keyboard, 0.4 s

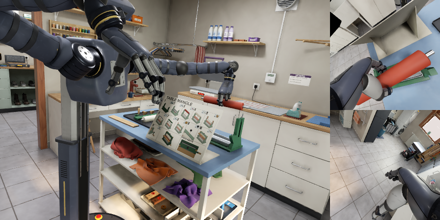R -62 84 461, 0 100 0, 96 0 -27, 96, tips 15 -12 123, 21 106 124, 4 106 125, -13 107 122, -28 104 102. L 384 233 1275, 22 92 32, 52 -38 76, 38, tips 14 -21 124, 24 -74 126, 7 -75 125, -10 -43 56, -22 -42 51. Base. Camera 499, 2 24 97, 100 -10 0

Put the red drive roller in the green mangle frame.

L> f32 s1 i1 e12 l1 x15
